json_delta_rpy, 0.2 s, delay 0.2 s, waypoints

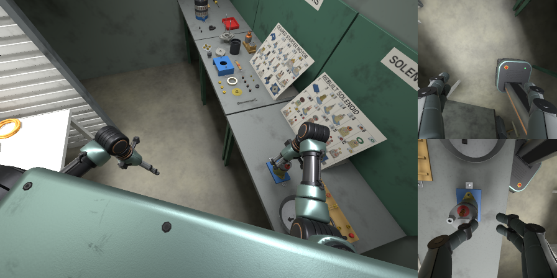R 477 -217 946, -7 10 -99, -59 80 13, 31, tips 0 -25 145, 12 23 146, -12 23 147. L 293 359 979, 0 0 -100, 0 -100 0, 126, tips 0 75 145, 12 -74 147, -12 -74 147. Base. Camera 118 18 1660, 49 12 -86, 25 -97 0

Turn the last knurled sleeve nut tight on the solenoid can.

{"right": {"position": {"x": 1.9, "y": 0.5, "z": -10.0}, "rotation": {"roll": -0.2, "pitch": 0.0, "yaw": -5.1}, "thumb": {"thumb_x": 0.0, "thumb_y": -0.1, "thumb_z": -0.4}, "index": {"index_x": 0.0, "index_y": 0.1, "index_z": -0.1}, "middle": {"middle_x": 0.0, "middle_y": -0.1, "middle_z": -0.1}}, "left": {"position": {"x": 0.4, "y": 0.0, "z": 0.2}, "rotation": {"roll": 0.1, "pitch": 0.0, "yaw": 0.0}}, "base": {"forward": -0.1, "left": 0.0, "turn_left": 0.0}}
